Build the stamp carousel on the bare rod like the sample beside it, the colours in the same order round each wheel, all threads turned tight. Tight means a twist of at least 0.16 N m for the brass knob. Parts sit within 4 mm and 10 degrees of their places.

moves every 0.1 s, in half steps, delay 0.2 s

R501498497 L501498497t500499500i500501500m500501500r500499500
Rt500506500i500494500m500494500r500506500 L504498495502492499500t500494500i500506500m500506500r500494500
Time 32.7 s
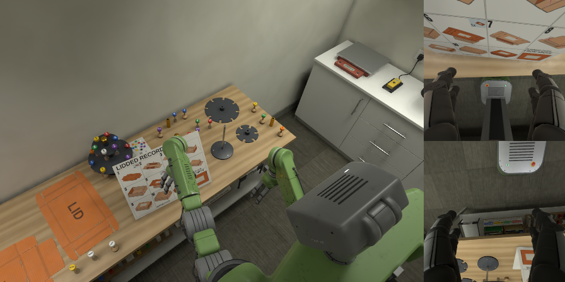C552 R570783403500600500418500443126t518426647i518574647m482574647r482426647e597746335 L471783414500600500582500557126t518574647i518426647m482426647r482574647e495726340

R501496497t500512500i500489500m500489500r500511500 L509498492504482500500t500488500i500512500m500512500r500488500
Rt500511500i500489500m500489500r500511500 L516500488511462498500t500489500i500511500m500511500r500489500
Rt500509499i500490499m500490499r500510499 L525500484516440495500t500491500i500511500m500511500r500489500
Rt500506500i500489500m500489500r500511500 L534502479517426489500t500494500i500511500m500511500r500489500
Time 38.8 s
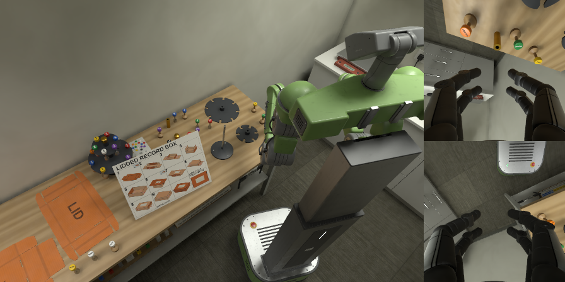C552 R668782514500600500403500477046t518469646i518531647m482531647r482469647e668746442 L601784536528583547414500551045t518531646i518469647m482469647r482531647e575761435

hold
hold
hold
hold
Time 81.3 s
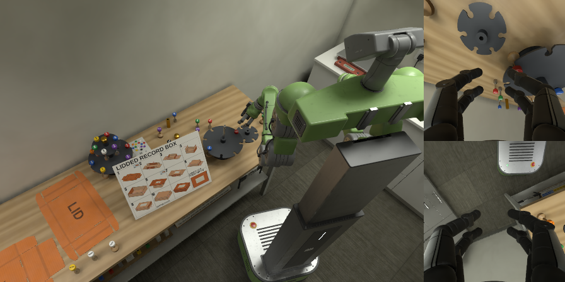C552 R668782514500600500403500477046t518469646i518531647m482531647r482469647e668746442 L558793521462591515463500407042t518529646i518471647m482472647r482528647e575760441

L594528578
L587526575
L573522560
L550516542
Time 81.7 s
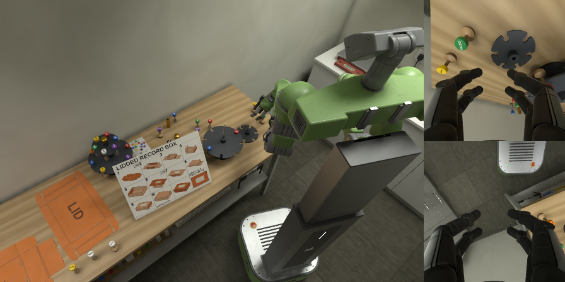C552 R668782514500600500403500477046t518469646i518531647m482531647r482469647e668746442 L576798536462591514463498407042t518529646i518471647m482471647r482528647e581756453

L528508522
L510502508
hold
hold
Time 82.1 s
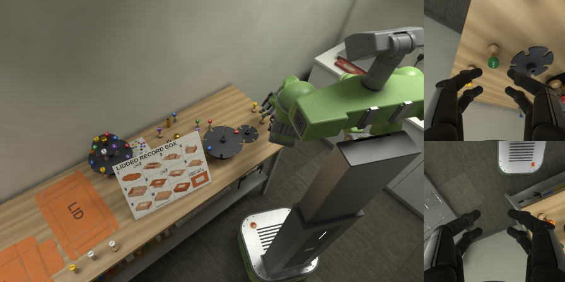C552 R668782514500600500403500477046t518469646i518531647m482531647r482469647e668746442 L588801546462591514463499407042t518529646i518471647m482471647r482528647e588749464

hold
hold
L499500498
L496500498
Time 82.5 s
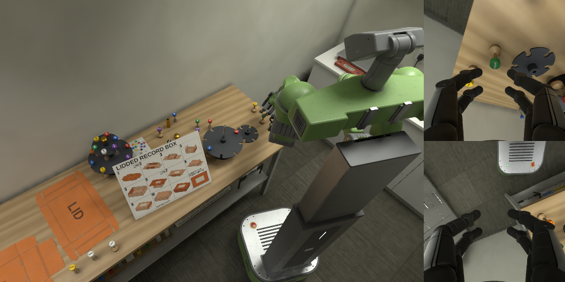C552 R668782514500600500403500477046t518469646i518531647m482531647r482469647e668746442 L588801546462591515462500407042t518529646i518471647m482471647r482528647e588750463

L496500498
hold
hold
L493518500t500499500i500501500m500501500r500499500
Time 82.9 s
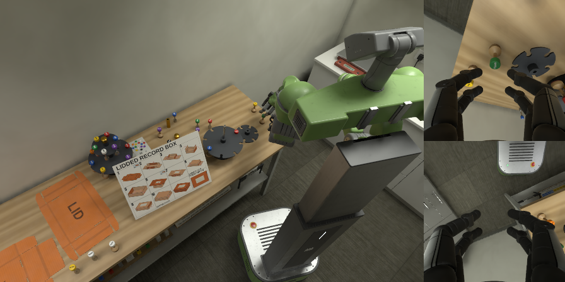C552 R668782514500600500403500477046t518469646i518531647m482531647r482469647e668746442 L587802546463592515462500407042t518529646i518471647m482471647r482528647e587750463

L487538501501500502500t500492498i500512497m500512497r500488497
L484544501t500498500i500502500m500502500r500497500
L488536500t500495499i500507498m500507498r500493498
L493520500502500499500t500501501i500497501m500498501r500503501
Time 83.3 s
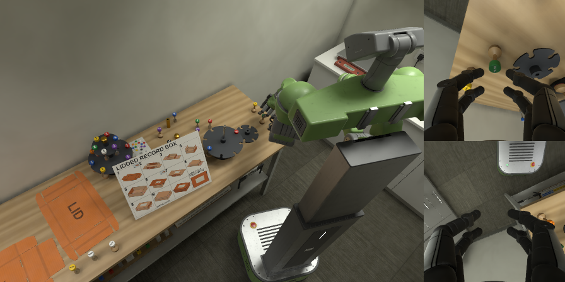C552 R668782514500600500403500477046t518469646i518531647m482531647r482469647e668746442 L586807547462591515462499407032t518525645i518477645m482477646r482523646e587750464

Li500498501m500498501
hold
hold
hold
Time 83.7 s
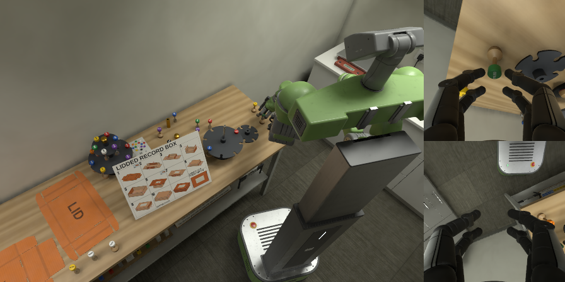C552 R668782514500600500403500477046t518469646i518531647m482531647r482469647e668746442 L584811547462591515463500407033t518525646i518476646m482476646r482524646e586751463

hold
L499500498t500495500i500505500m500506500r500495500
Lt500489500i500511500m500511500r500489500
Lt500488500i500512500m500512500r500488500
L499496498t500496499i500506498m500507498r500494498
L499488498t500487494i500521490m500519491r500482491
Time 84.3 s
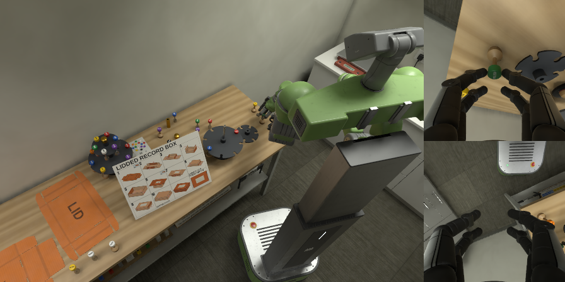C552 R668782514500600500403500477046t518469646i518531647m482531647r482469647e668746442 L585811547462591515463500407020t518518647i518482647m482484647r482516647e586751463

L494476499t500476487i500536479m500530481r500470482
L477456500t500472484i500539476m500531479r500469480
L453438501t500470483i500541474m500529481r500471481
L424428503r500472482
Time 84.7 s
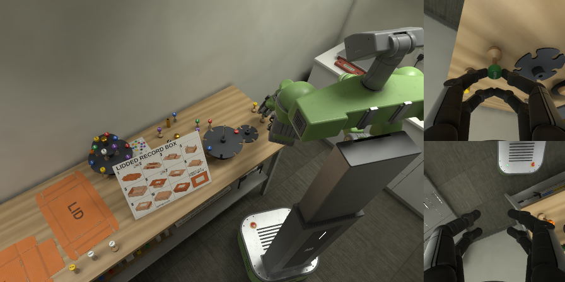C552 R668782514500600500403500477046t518469646i518531647m482531647r482469647e668746442 L583806547462591516462500407017t518516646i518484646m482495641r482505641e586751463

L403424504i500542474
L391428503500498500500
L386438496
L382456485
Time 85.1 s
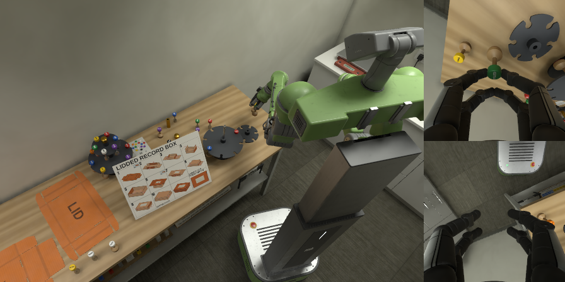C552 R668782514500600500403500477046t518469646i518531647m482531647r482469647e668746442 L564791548463591516463501407016t518516645i518483646m482496642r482505642e578750464

L379474472
L376488464
L375494458
L375498456
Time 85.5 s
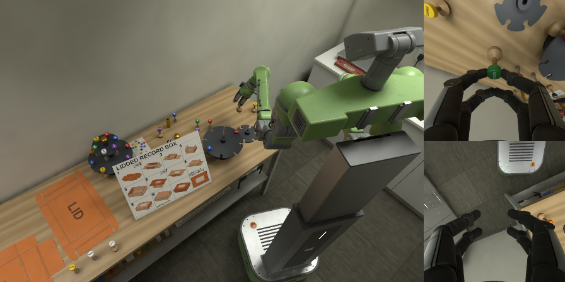C552 R668782514500600500403500477046t518469646i518531647m482531647r482469647e668746442 L542785545463592516463501407016t518516645i518483646m482496642r482505642e571750462

L375498456
L375500456
L382504456
L409522449500498500500
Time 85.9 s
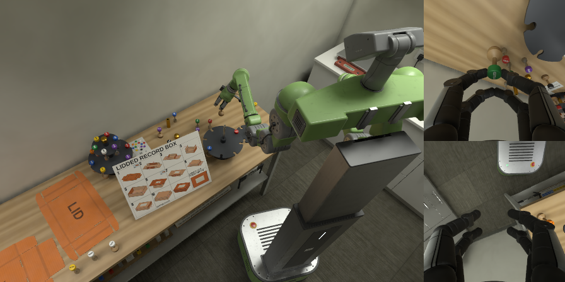C552 R668782514500600500403500477046t518469646i518531647m482531647r482469647e668746442 L516785536463592515463501407016t518516645i518483646m482496642r482505642e561752457

L441540440
L484556432
L515562434
L525546449
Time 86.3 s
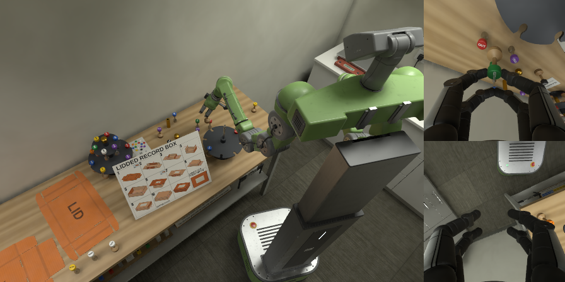C552 R667782514500600500403500477046t518469646i518531647m482531647r482469647e668746442 L498791525463592515464501407016t518516645i518483646m482496642r482505642e555755451

L519526467499498503500
L511510484
hold
hold
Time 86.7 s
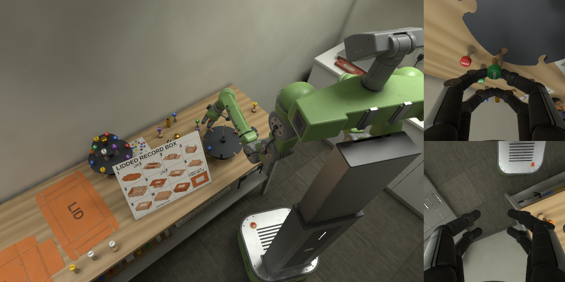C552 R668782514500600500403500477046t518469646i518531647m482531647r482469647e668746442 L502799516462591515464500407016t518516645i518483646m482496642r482505642e560760440

hold
hold
hold
L503496498
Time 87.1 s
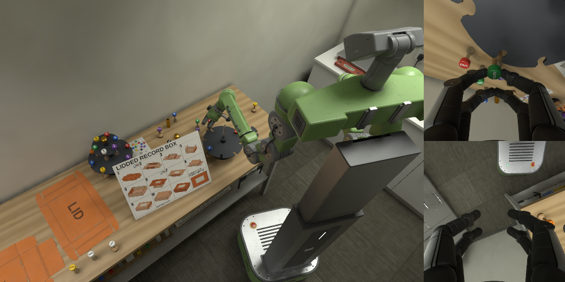C552 R667782514500600500403500477046t518469646i518531647m482531647r482469647e668746442 L502800516462591515464500407016t518516645i518483646m482496642r482505642e560761440

hold
hold
hold
L509500487
L517502478
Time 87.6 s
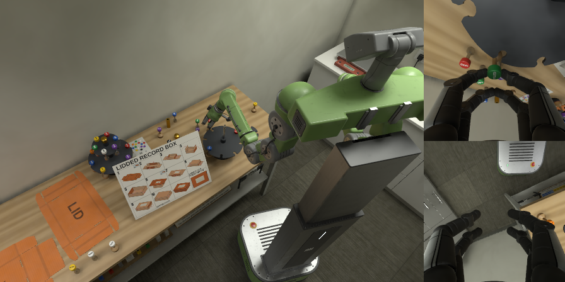C552 R668782514500600500403500477046t518469646i518531647m482531647r482469647e668746442 L503799516462591515464500407016t518516645i518483646m482496642r482505642e560761440

L519504474
L518504477
L512508485
L506510494
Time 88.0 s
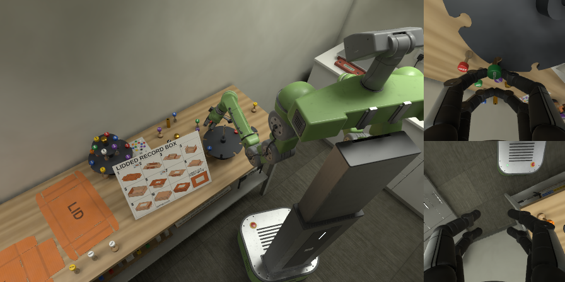C552 R668782514500600500403500477046t518469646i518531647m482531647r482469647e668746442 L505800512462591515464500407016t518516645i518483646m482496642r482505642e563762435

hold
hold
hold
hold
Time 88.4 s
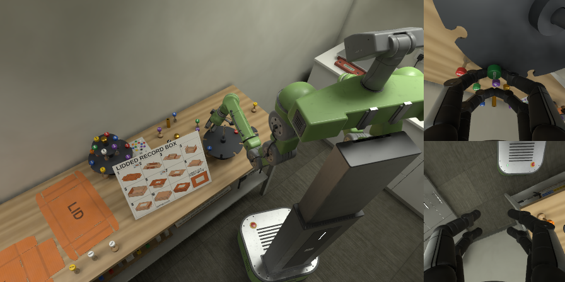C552 R668782514500600500403500477046t518469646i518531647m482531647r482469647e668746442 L507802511462591515464500407016t518516645i518483646m482496642r482505642e563762434

L501500497t500477489i500533483m500522487r500478487
L501502497t500492497i500512496m500508496r500492496
Lt500501500i500500501m500499500r500501500
Lt500501500i500499500
Lt500501500i500499500m500499500r500501500
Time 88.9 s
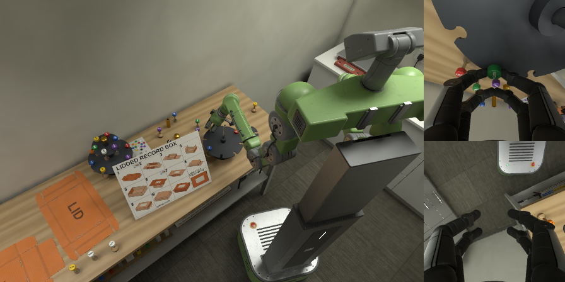C552 R668782514500600500403500477046t518469646i518531647m482531647r482469647e668746442 L507802511462591515464500407017t518516646i518483646m482495642r482506642e563762434

Lt500502500i500499499m500499500r500501500
Lt500506500i500495499m500492501r500508501
Lt500509500i500491499m500485502r500514502
L501494497t500504500i500496500m500489502r500511502
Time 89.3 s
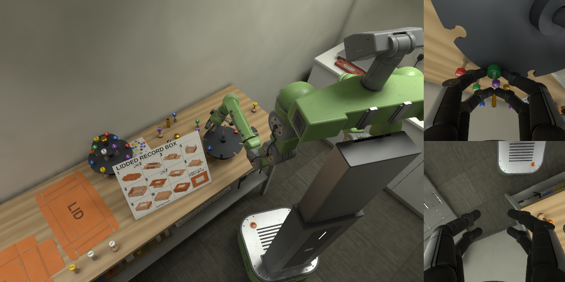C552 R668782514500600500403500477046t518469646i518531647m482531647r482469647e668746442 L507802511462591515464500407023t518519646i518480647m482493643r482508642e563762434

L502484499t500506501i500494501m500487503r500513503
L493474500501496502500t500503500i500497501m500490502r500509502
L475462502501486502500r500507501
L446458501501474506500
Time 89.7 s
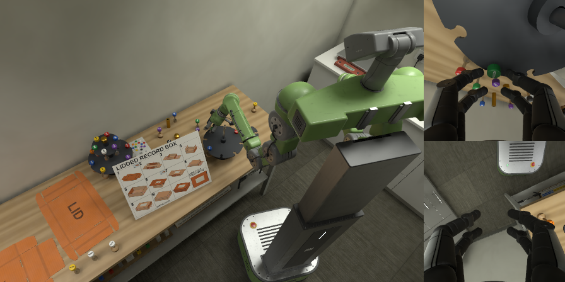C552 R668782514500600500403500477046t518469646i518531647m482531647r482469647e668746442 L507801510462591515464500407037t518526646i518474646m482479645r482521645e563762434

L416466501503464508500r500502501
L396484492502456511500
L390500475500452512500m500499500
L391514458500450514500
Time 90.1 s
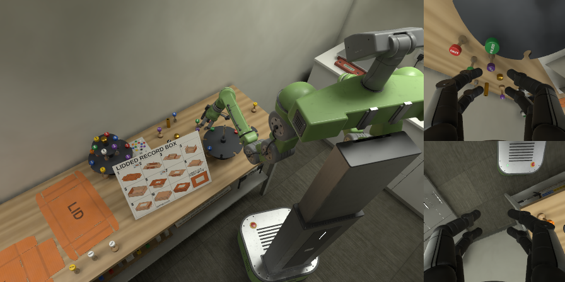C552 R668782514500600500403500477046t518469646i518531647m482531647r482469647e668746442 L493793511456589507485500401041t518529646i518472647m482472646r482529647e556758443

L392522448500450514500
L397526444499450513500
L400524447499452513500
L415520454497460511500
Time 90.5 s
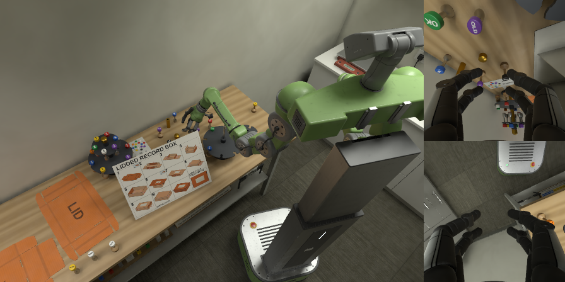C552 R667782514500600500403500477046t518469646i518531647m482531647r482469647e668746442 L472796503449586491516500401041t518529646i518472647m482471646r482529647e549756447

L439514467498472508500
L467508481499484506500
L489502490
hold
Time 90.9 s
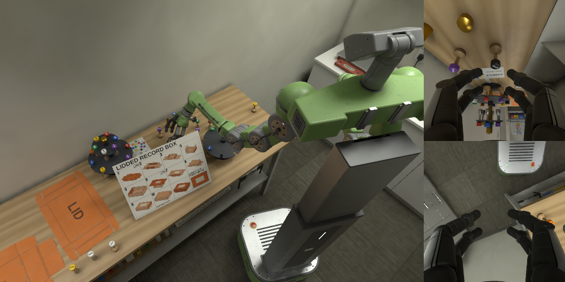C552 R667782514500600500403500477046t518469646i518531647m482531647r482469647e668746442 L454800494448582475544500410041t518529646i518472647m482471646r482529647e539750452

L503498498500500500500
hold
hold
hold
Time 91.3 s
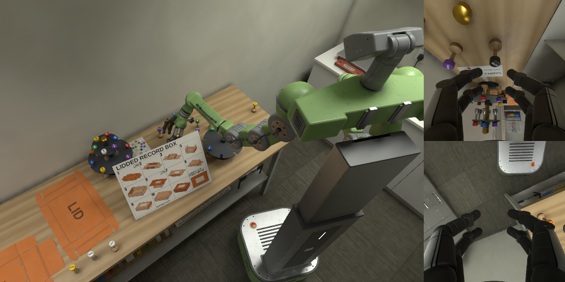C552 R668782514500600500403500477046t518469646i518531647m482531647r482469647e668746442 L452801493448581473547500411041t518529646i518472647m482471646r482529647e538749453

hold
hold
L503500498
hold
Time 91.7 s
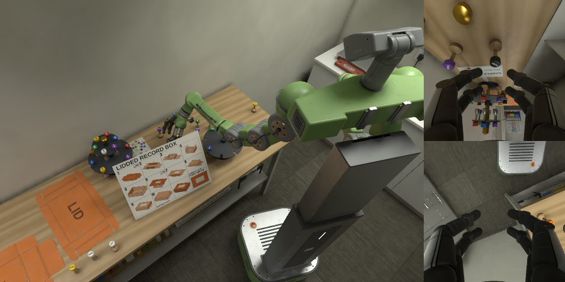C552 R667782514500600500403500477046t518469646i518531647m482531647r482469647e668746442 L452801493448581473547500411041t518529646i518472647m482471646r482529647e538749453

L502498499
hold
L500500500t500499501i500502500m500502501r500497500
L494516494t500499500i500504499m500503500r500496499
L486534490t500488497i500518495m500517495r500482495
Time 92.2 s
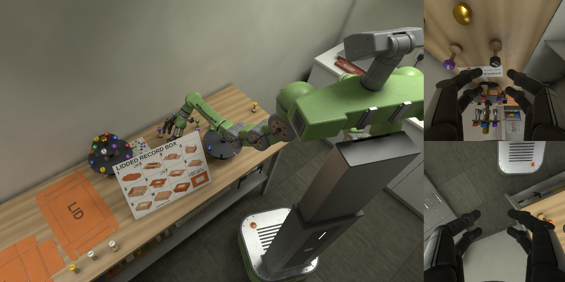C552 R667782514500600500403500477046t518469646i518531647m482531647r482469647e668746442 L452801493448581473546500411041t518529646i518472647m482471646r482529647e537749453

L484540489t500499500i500501500m500502500r500498500
L485534491t500491498i500512497m500513497r500487497
L491520494t500503501i500493502m500494502r500507502
L498506497
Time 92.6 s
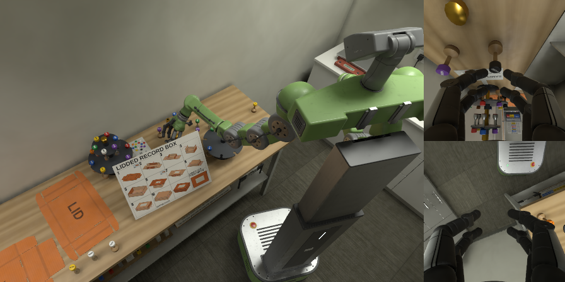C552 R667782514500600500403500477046t518469646i518531647m482531647r482469647e668746442 L450807492448581473547500412024t518522645i518482644m482481644r482518645e536749454

Lt500505502i500492502
Lt500502501
Li500499500
hold
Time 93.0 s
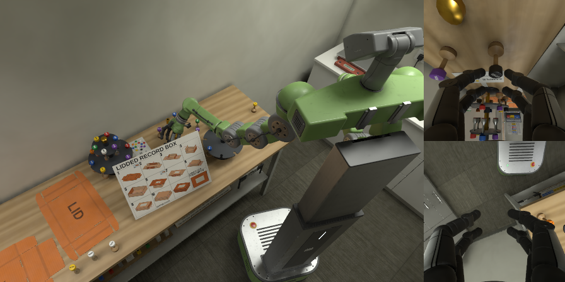C552 R667782514500600500403500477046t518469646i518531647m482531647r482469647e668746442 L448810491448581473547500412034t518525647i518475646m482476646r482524646e535748454

L502498499498500501500
hold
L502496499
hold
hold
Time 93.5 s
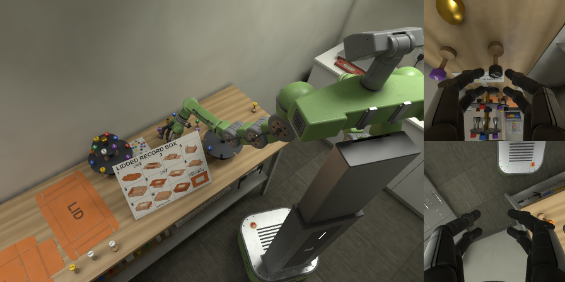C552 R667782514500600500403500477046t518469646i518531647m482531647r482469647e668746442 L448810491448581472547500411034t518525647i518475646m482475646r482525647e535748454

hold
Lt500495500i500504500m500504500r500495500
L501500497t500489500i500510500m500510500r500490500
Lt500488500i500511500m500511500r500488500
L503496498t500496499i500505499m500505499r500495499
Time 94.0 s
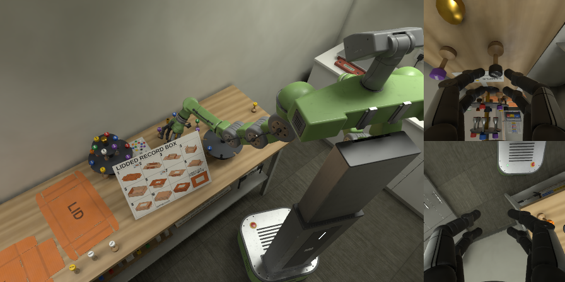C552 R667782514500600500403500477046t518469646i518531647m482531647r482469647e668746442 L448810491448581472547500411029t518522647i518477646m482477646r482522647e535748454

L504486500t500486493i500520491m500518491r500481491
L505476504t500476486i500535480m500531481r500469481
L513458518t501471483i500540475m500533478r500467478
L528444537t501472484m500526483r500474482
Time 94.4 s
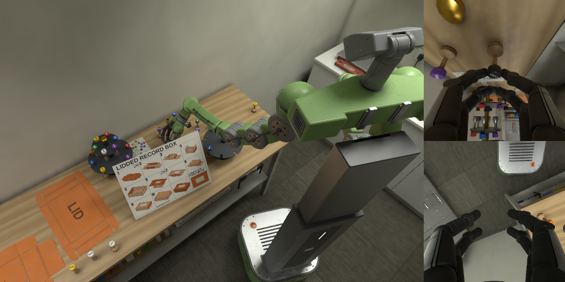C552 R667782514500600500403500477046t518469646i518531647m482531647r482469647e668746442 L449809491448581472547500411018t518516646i518482646m482493642r482506642e535748454

L544438562t500471484i500541475m500527483r500472482
L558438581500502500500
L566436593
L567438595
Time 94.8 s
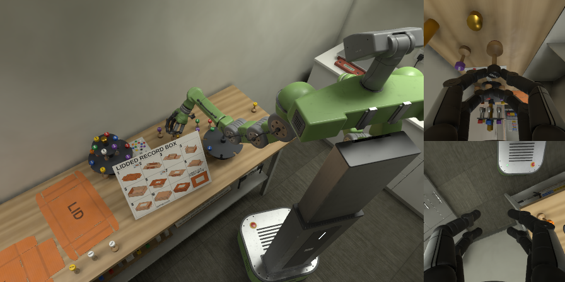C552 R667782514500600500403500477046t518469646i518531647m482531647r482469647e668746442 L455798501448581473546500411016t518515645i518483645m482495641r482504641e537747457

L565438596
L567440592502502499500
L574446576
L584454556500502500500
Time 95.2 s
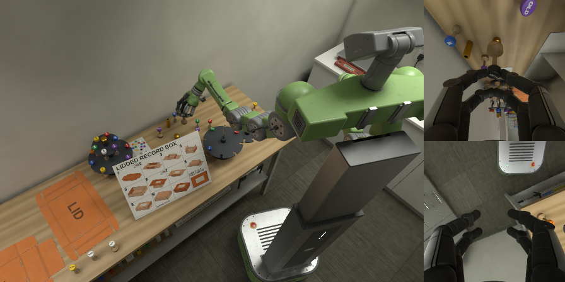C552 R667782514500600500403500477046t518469646i518531647m482531647r482469647e668746442 L469785521447581473545500411016t518515645i518483645m482495641r482504641e540739469

L600472520
L613484488500502500500
L621496467
L624498460
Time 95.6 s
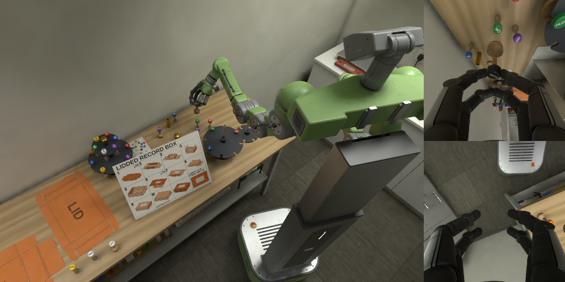C552 R667782514500600500403500477046t518469646i518531647m482531647r482469647e668746442 L488777531447581474544500410016t518515645i518483645m482495641r482504641e547735476

L624500457499500498500
L627502458
L625502459497500499500
L623502456497500499500
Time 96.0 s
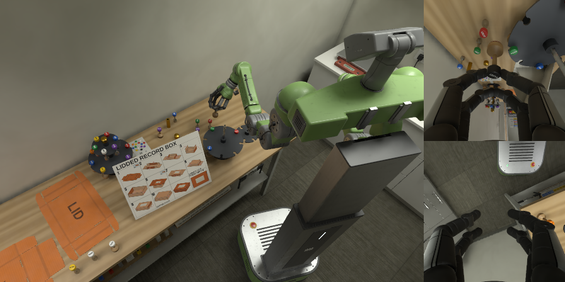C552 R668782514500600500403500477046t518469646i518531647m482531647r482469647e668746442 L514776523447581476542501409016t518515645i518483645m482495641r482504641e561744466

L611504447
L591504431499500498500
L559508409
L529512388497502499500
